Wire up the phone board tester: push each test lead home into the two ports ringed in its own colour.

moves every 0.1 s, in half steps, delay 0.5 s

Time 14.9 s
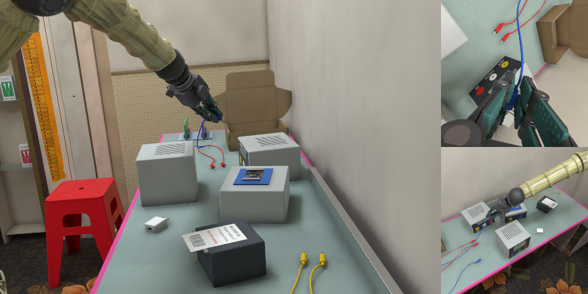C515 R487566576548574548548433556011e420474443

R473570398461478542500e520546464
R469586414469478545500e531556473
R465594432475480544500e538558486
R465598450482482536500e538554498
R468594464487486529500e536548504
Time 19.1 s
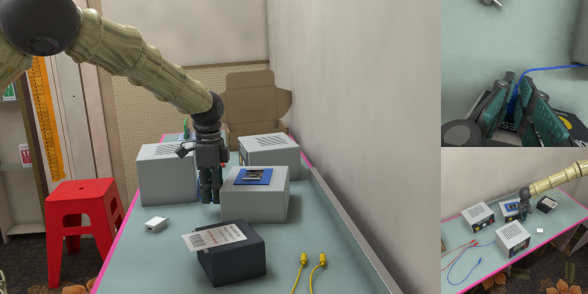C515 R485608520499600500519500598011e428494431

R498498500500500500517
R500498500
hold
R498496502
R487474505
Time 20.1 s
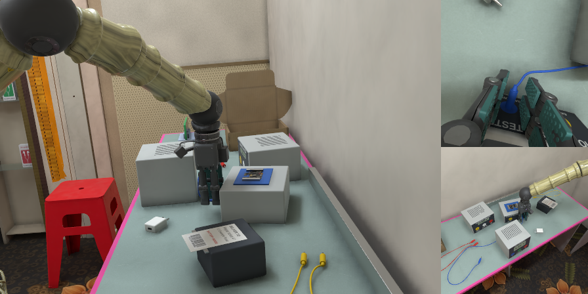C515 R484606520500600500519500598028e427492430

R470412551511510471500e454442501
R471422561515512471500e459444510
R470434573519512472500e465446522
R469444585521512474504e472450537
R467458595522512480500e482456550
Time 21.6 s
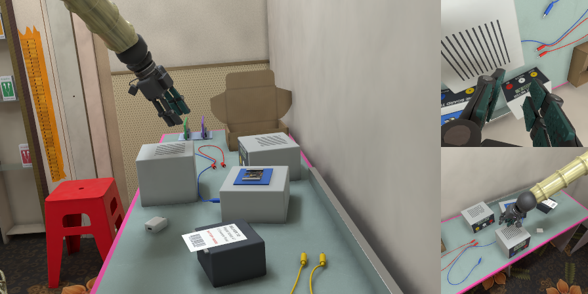C515 R460563576542587528543454578043e410459457

R481558582483512530500e543558607
R481564578481510528500e536564611
R482570572481510524500e530568610
R485578565484508520500e525568601
R488580555486506515500e518564589
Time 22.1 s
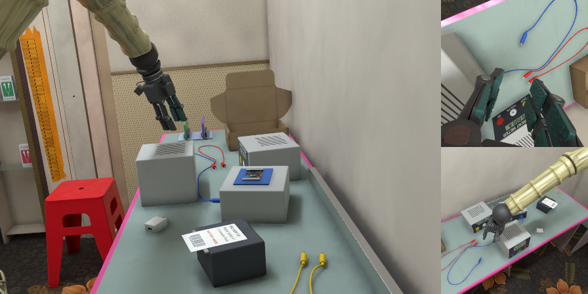C515 R455575602522596519562471573042e421468485

R490568539493506507500e511550564
R491550523498504502500e506532537
R497526510e504516517
R500508502500500500500e502504504
hold
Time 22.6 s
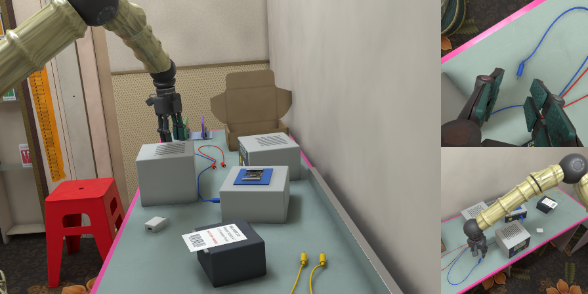C515 R450598623500600500572500570042e429486514

hold
hold
hold
hold
hold
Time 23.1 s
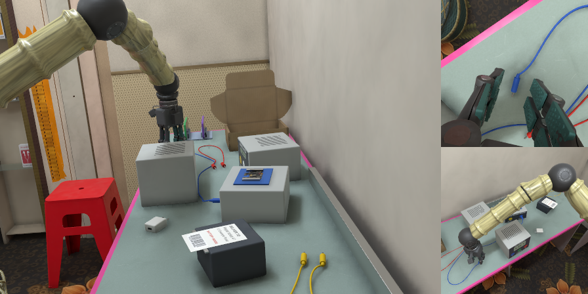C515 R449603625500600499573501569042e430491520

R502518502500496500492
R504536504500494500486
R506548505502494500500
R504546504502496498500e511528509
R502538502
R500530500500498500500
R500516500
hold
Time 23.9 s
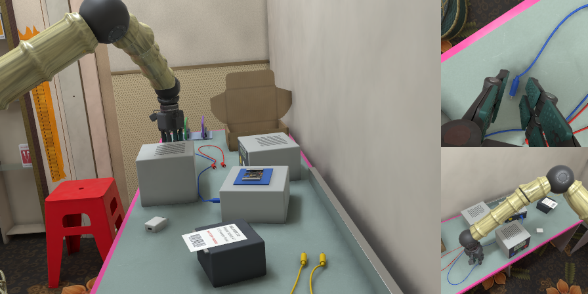C515 R450609625500600500570500571028e431494521

hold
hold
R498500502
R496498504500500500471
hold
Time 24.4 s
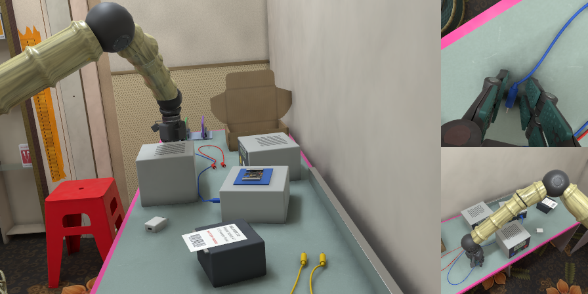C515 R451616626500600500569500572028e433498523

hold
hold
hold
R500490500
R500478500
R498466500
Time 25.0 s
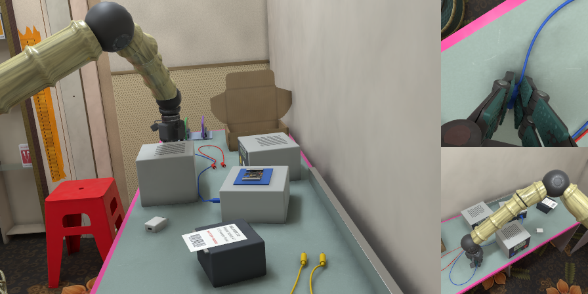C515 R450616626500600500569500572011e432498523

R498462500e497484490
R500476500
R502492500
hold
hold
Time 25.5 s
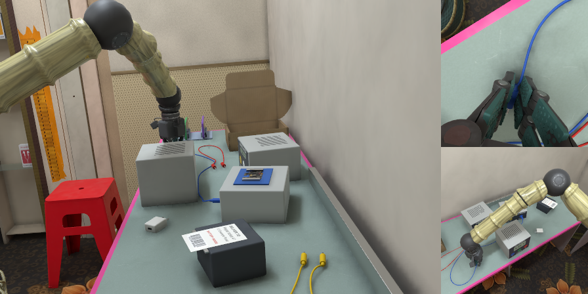C515 R450611626500600500569500572011e432496522

R483480494504496498500
R467462486510492497500
R460452480521490494500e495456437
R456458477527486495500e499460421
R458466475529484493500e499462417
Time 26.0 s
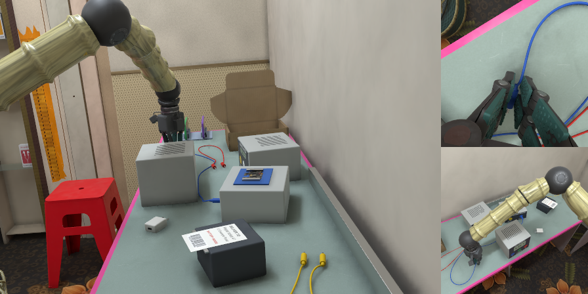C515 R450608626500600500569500572011e432495521

R461470474531484491500
R459474469529482491500
R458480463527480491500e490470426
R455484455521478488500e486472430
R452486446515474488500e483470436
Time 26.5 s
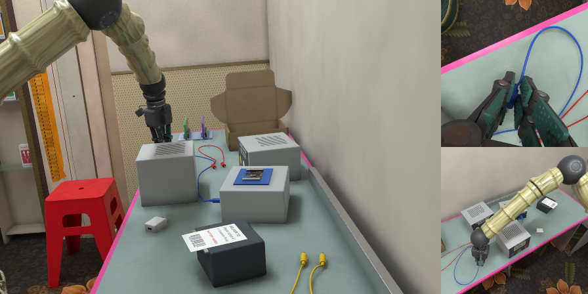C515 R440598621505598520560481578011e430483505

R448490440506470487500e482472444
R449498432496470485500e483478450
R455508433485472488500
R461512437479474494500
R468516444472478497500
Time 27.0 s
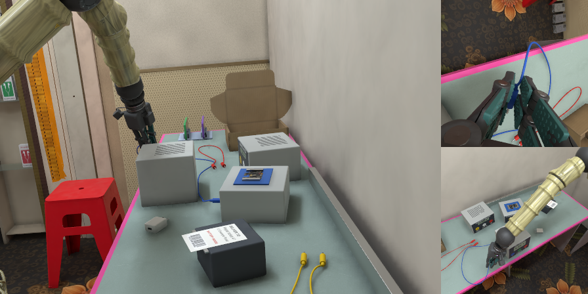C515 R426592608508589544537456582011e426473485

R475516449470480499500e506508499
R477520449468482500500e511512505
R482524448466484502500e511512513
R488532444467484504500
R492538445469484505500
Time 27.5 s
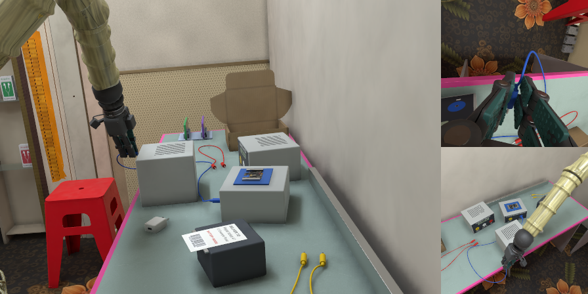C515 R416594592507594533514466593011e423469476

R497538451477488504500
R502532462488494503500e512516501
R504518480494498501500e510512497
hold
hold
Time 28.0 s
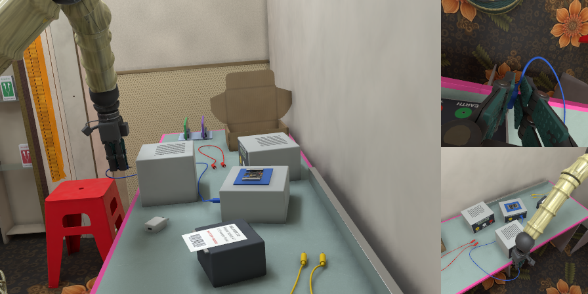C515 R411602577501600506498494600011e425473478

hold
hold
R500500500
R508500503500498500500
R521500508
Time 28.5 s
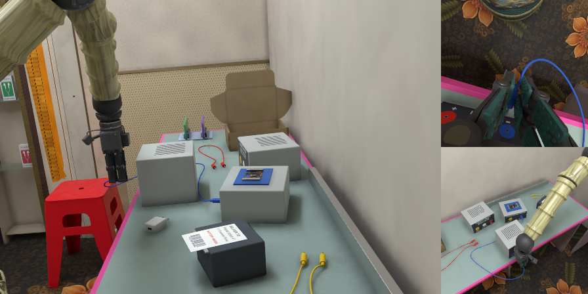C515 R412606572500600500496500600011e427475478

R531500511500498500500
R533500512
R523498509e509512495
R510500503e507510495
Re502502498
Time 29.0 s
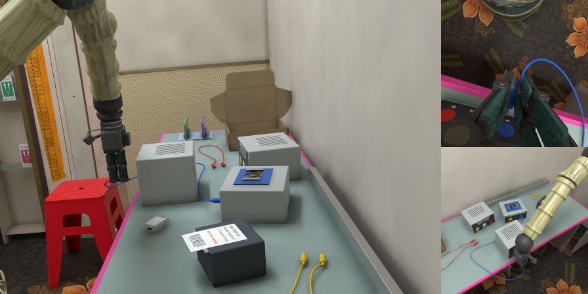C515 R414606573500600500495500600011e428476478

hold
R498498502500498500500
hold
R500500500
R502500500
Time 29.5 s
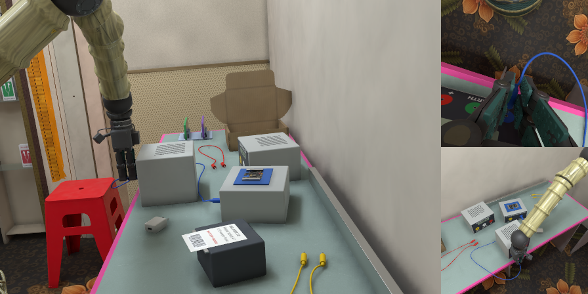C515 R419606574500600500494500600011e429478478

R508500501
R512502501
R512508501
R514508502
R518502502
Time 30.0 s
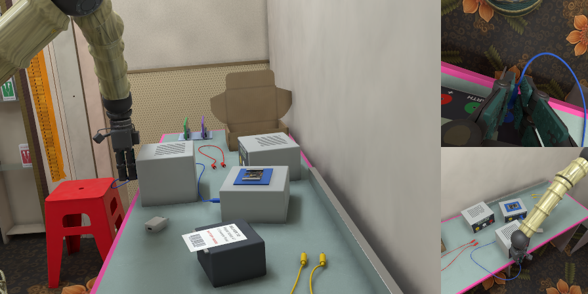C515 R419606574500600500493500600011e429478478

R520500502
R522500502
R522500502
hold
hold
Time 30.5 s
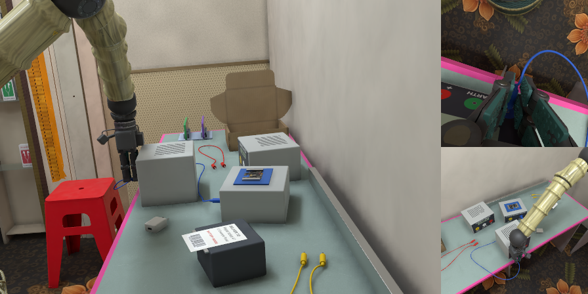C515 R423607574500600500493500600011e430479478

R504500500
R498500502
R496500502
Re502504496
hold
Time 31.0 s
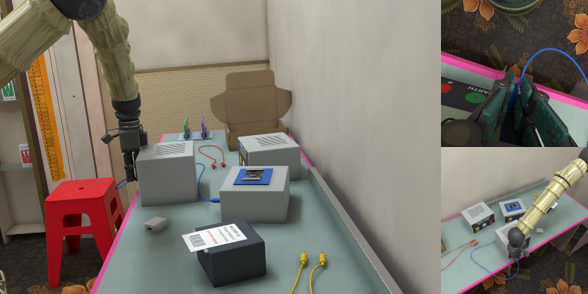C515 R425607575499600500494500600011e431480477

hold
R500500500502500500517
hold
hold
R498496500
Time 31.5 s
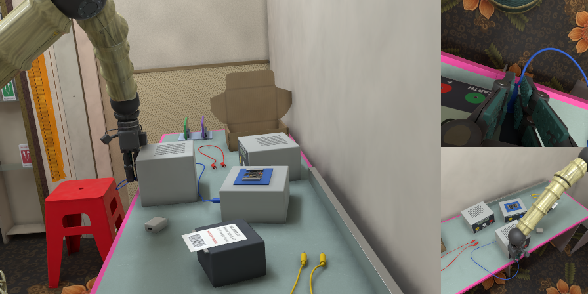C515 R425608575500600500494500600011e431480477

R488474501500502500500
R476448499502504500500
R470422501508510497500e468460460
R469404505519518496500e460454439
R478394516528526497500e456456425
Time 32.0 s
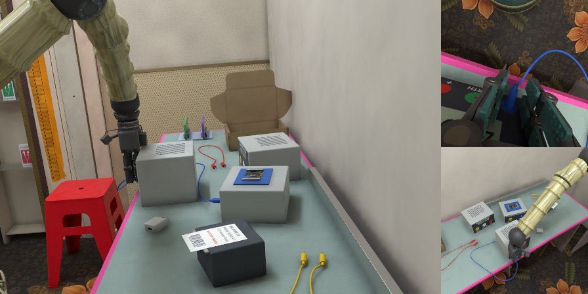C515 R424607575500600501494499600028e431480477

R493392527539532496500e455464419
R527410545544538499500e467480434
R560434559546542503505e484492462
R585470568539544508500e502504498
R597500569533546512509e515510530
